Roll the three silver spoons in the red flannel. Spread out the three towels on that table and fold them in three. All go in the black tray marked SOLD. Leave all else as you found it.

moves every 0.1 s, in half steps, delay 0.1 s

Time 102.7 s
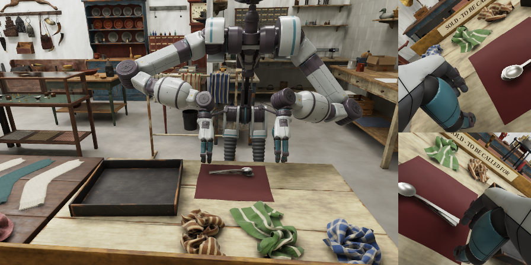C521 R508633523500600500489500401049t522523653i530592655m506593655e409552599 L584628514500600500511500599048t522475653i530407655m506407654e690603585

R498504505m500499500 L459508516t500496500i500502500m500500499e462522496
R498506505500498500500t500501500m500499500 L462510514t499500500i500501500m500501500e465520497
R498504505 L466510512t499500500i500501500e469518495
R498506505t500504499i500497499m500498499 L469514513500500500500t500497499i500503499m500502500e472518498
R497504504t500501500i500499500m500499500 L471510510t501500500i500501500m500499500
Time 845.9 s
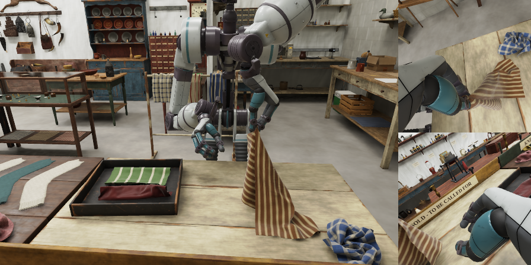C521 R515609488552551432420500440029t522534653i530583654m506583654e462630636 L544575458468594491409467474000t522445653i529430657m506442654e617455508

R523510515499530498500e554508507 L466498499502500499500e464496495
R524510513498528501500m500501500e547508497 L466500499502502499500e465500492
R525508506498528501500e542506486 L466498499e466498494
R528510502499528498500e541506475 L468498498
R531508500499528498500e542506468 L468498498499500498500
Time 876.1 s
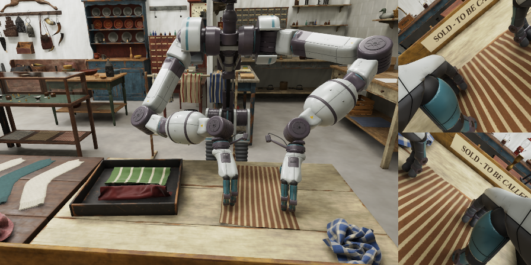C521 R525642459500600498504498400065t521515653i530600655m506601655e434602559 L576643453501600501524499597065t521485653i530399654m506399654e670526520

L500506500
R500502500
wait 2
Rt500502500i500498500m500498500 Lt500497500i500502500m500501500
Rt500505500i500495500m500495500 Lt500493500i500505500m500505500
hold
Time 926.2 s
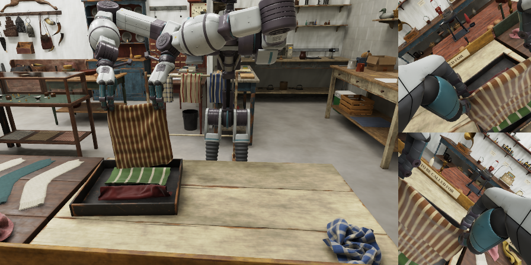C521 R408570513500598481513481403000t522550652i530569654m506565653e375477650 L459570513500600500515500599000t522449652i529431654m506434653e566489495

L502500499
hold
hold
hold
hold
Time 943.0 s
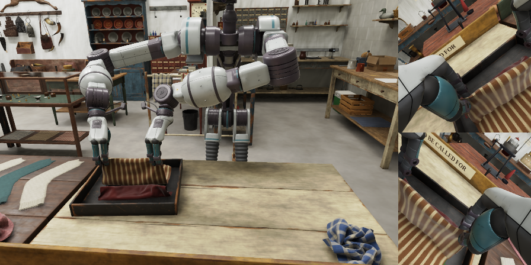C521 R406615481500600498513498401000t522550652i530569654m506565653e368537615 L457616480500600499515501599000t522449652i529431654m506434653e573531492

R500512513497500499500 L501512511
R499512516496500500500 L501510515
R499510521 L501510520498500501500
R499508525496500502500 L499510525
R502508528496500500500 L501508529497500499500e490502503
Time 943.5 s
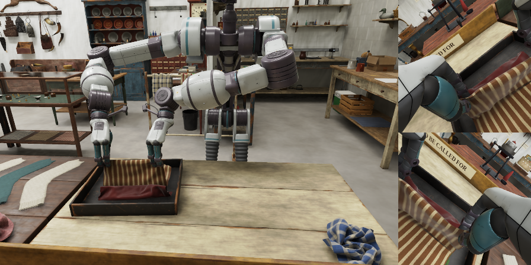C521 R406619485500600494513494401000t522550652i530569654m506565653e368534618 L458620484500600497515503599000t522449652i529431654m506434653e572534493

R501510529 L499508530e488502503
R499510530497500499500 L498508528e490504503
R501510529497500499500 L499512530498500501500e490510503
R500510527496500500500 L501512529e490510503
R501510529496500500500 L500510527497500499500
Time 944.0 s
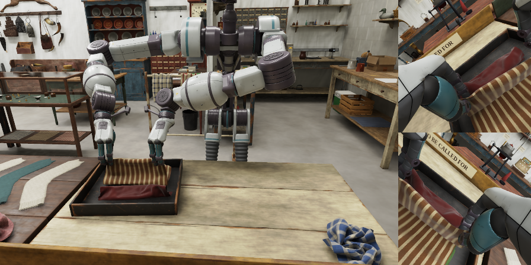C521 R406621492500600491513491401000t522550652i530569654m506565653e367527623 L457622492500600495515505599000t522449652i529431654m506434653e569535494

R500512531496500500500 L500512527497500499500
R499514530496500500500 L500514531497500499500
R499516530496500500500 L500516531496500500500e494532510
R500516531496500500500 L501516529496500500500e499548512
R501512529496500500500 L501514529496500500500e499544512
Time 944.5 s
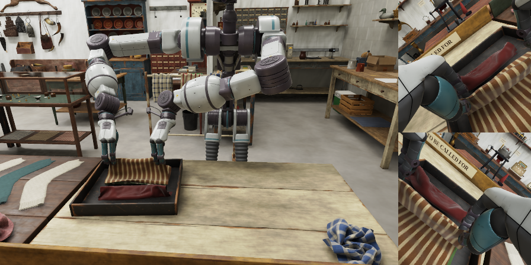C521 R406625500500599486513486402000t522550652i530569654m506565653e366519626 L458626500500600492515508599000t522449652i529431654m506434653e567540495

R501512524496500500500 L501512524e496534511
R500508518 L500506518497500499500e497526508
R501506511 L499508512
R500502504499500498500
hold
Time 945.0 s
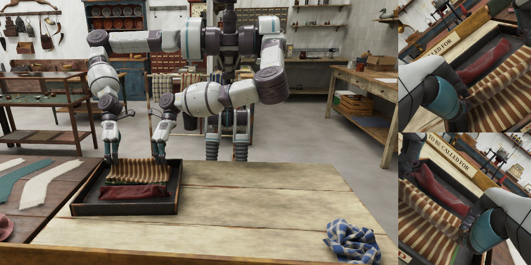C521 R407628506500599483513483402000t522550652i530569654m506565653e366515628 L458628505500599490515510598000t522449652i529431654m506434653e567549497

hold
hold
R500504504 L500502504e504514505
R501508511498500501500 L501506511e506528508
R501512515496500502500 L501512515e505534511
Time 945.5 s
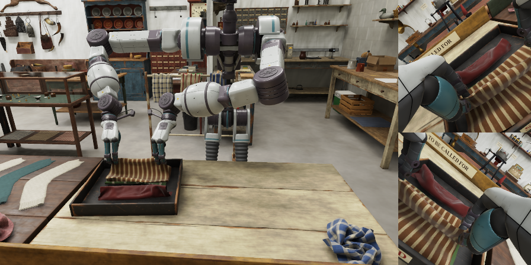C521 R406628506500598482513483402000t522550652i530569654m506565653e366514628 L458628505500599490515510598000t522449652i529431654m506434653e567550498

R499512516496500500500 L500510518e503532512
R497510517496500500500 L500508518
R500510518 L501510515
R501508515497500499500 L500510513e499520507
R502506513 L499506512e503528510
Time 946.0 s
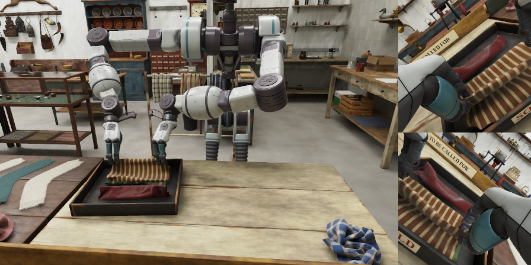C521 R406631510500598479513480403000t522550652i530569654m506565653e366513629 L458631510500599490515510598000t522449652i529431654m506434653e567557500

R501506511 L501504511e505530511
R500504509498500501500 L501504511e505526511
R501504511 L500504509
R499502507 L499502507
hold
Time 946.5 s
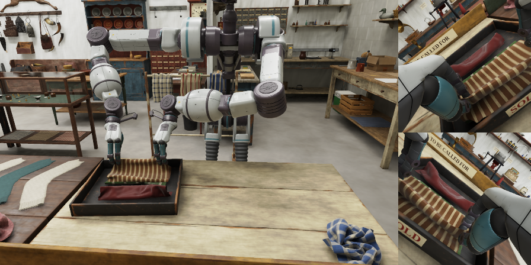C521 R407632513500597477513478403000t522550652i530569654m506565653e366512630 L458632513500599490515510598000t522449652i529431654m506434653e568563503

hold
R500500500
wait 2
Rt501512496i500490496m500500499 Lt501489496i500510496m500500499
Rt500499500i500501499m500507501 L499500498t500502500i500500499m500494501
Rt499490501i500508500m500511502 Lt499511502i500493500m500490502
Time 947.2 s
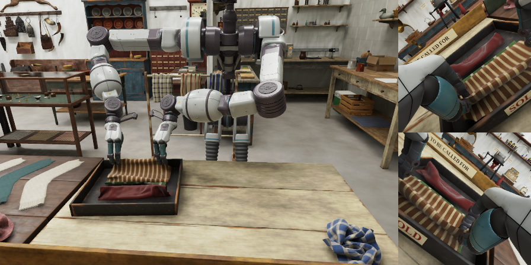C521 R406632514500597478513478403000t522550652i530569654m506566653e366511630 L458633513500599490515510598000t522449652i530430654m506433653e568563503

Rt499488502i500509500m500511502 Lt499513502i500492500m500490502
Rt500488502 Lt500512502m500494501
Rt500495500i500503500m500502500 Lt500505500
Rt500499500 Lt500501500
R502500499
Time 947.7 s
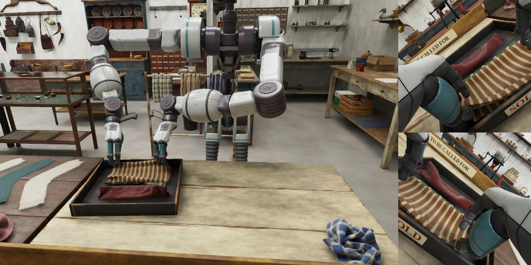C521 R406632514500597478513478403019t521538653i530578654m506578654e366511630 L458633513500599490515510598019t521462653i530422654m506423654e568563503

R501498497 Li500501500
L502498499
L501498497
R500498500 L501498497
R497496499 L503496501
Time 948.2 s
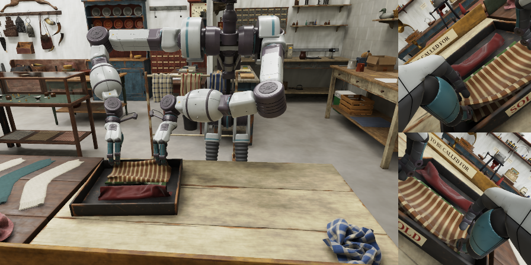C521 R406632513499597478513478403019t521538653i530578654m506577654e366511630 L458632512500599490515510598019t521462653i530423654m506423654e568563503

R496494500 L505494502
R492492502 L508492503
R487490502 L512490501
R486488503 L514488502
R487486502 L514486502
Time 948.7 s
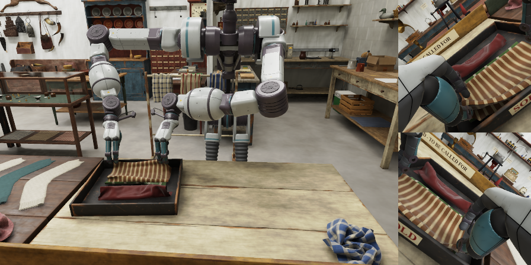C521 R404630513499597478513478403019t521539653i530578654m506577654e366509631 L460630513500599489515510598019t521462653i530423654m506423654e570563502

R487484502 L512484503
R487482502 L512484501
R490480498 L510480497
R493476495502500499500 L507476492e509482491
R493472490504500500500 L507470488503500501500e510478488
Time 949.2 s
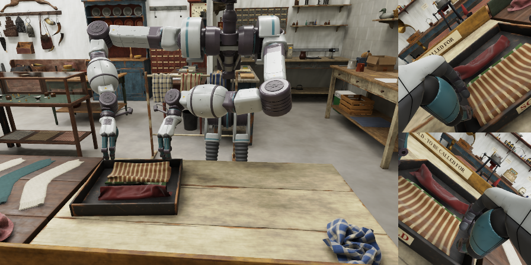C521 R401625514500597478513478403019t521539653i530578654m506577654e367504632 L463625513500599490515510598019t521462653i530423654m506423654e573561501

R492466484504500500500 L507466483504500500500e514478489
R494464478504500500500 L508464480506500499500e515480490
R493460477506500499500 L505458478504500500500e515478490
R492462479507500501500 L506462479504500500500e515480490
R495464480507500501500 L506466479504500500500e514482491
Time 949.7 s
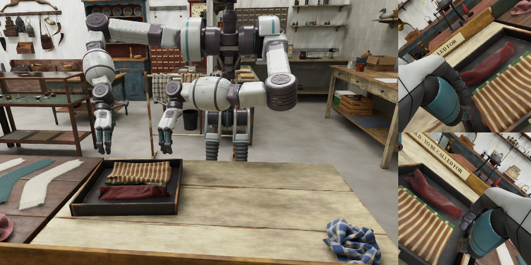C521 R399615509500598483513483402019t521539653i530578654m506577654e368495628 L465615508500600493515507599019t521462653i530423654m506423654e576555498

R496470482 L505472482504500500500e512484492
R497476486502500499500 L503476488e509486496
R497488493502500499500 L502488495502500499500e505492497
hold
hold
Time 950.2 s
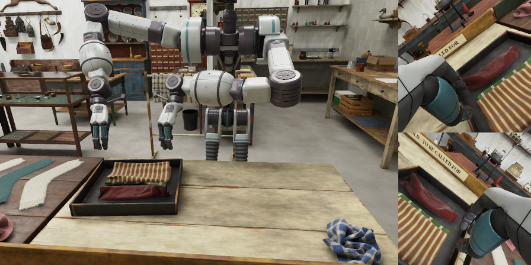C521 R398609506500599486513486402019t521539653i530578654m506577654e370484621 L466609505500600496515504599019t521462653i530423654m506423654e579551496

hold
hold
Re498508505
Re497514512
hold
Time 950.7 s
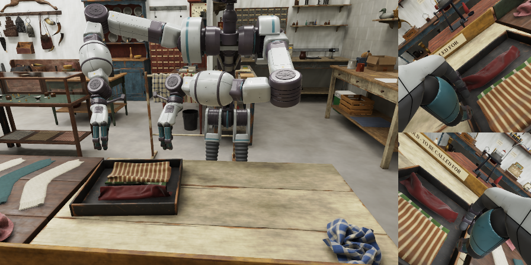C521 R398609506500599486513486402019t521539653i530578654m506577654e369485621 L466610505500600496515504599019t521462653i530423654m506423654e579551496

Re497514508
R502498499
Re496516511
Re496518515
hold
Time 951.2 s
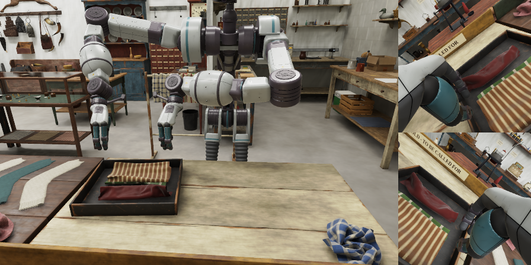C521 R398609506500599486513486402019t521539653i530578654m506577654e369488624 L466610505500600496515504599019t521462653i530423654m506423654e579551496

Re497514512 L500500500
hold
Re497516512
Re497520512
Re498518510
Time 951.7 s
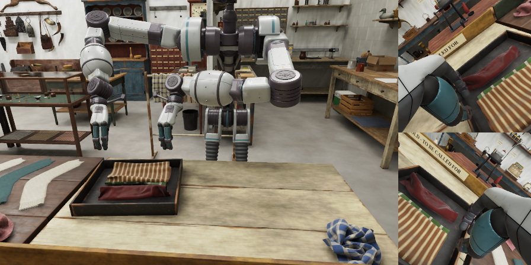C521 R398609506500599486513486402019t521539653i530578654m506577654e368492627 L466610505500600496515504599019t521462653i530423654m506423654e579551496

Re498516510
Re498516510
Re498516514
hold
Re499518512
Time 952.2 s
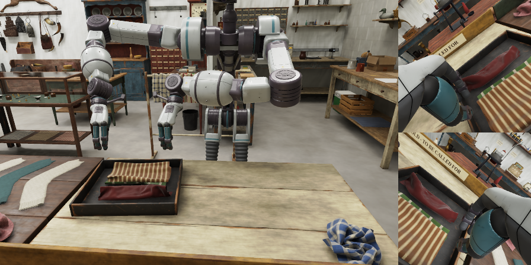C521 R398609506500599486513486402019t521539653i530578654m506577654e367497630 L466610505500600496515504599019t521462653i530423654m506423654e579551496

hold
Re499516507
hold
Re499516512
hold
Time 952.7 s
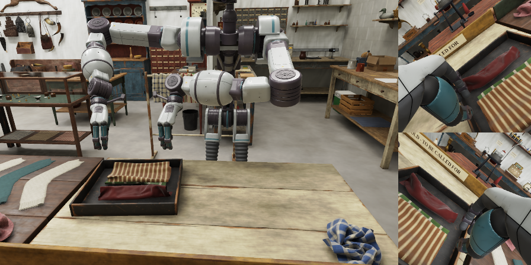C521 R398609506500599486513486402019t521539653i530578654m506577654e367500633 L466609505500600496515504599019t521462653i530423654m506423654e579551496

Re500514504
hold
Re500514504
hold
Re500512509
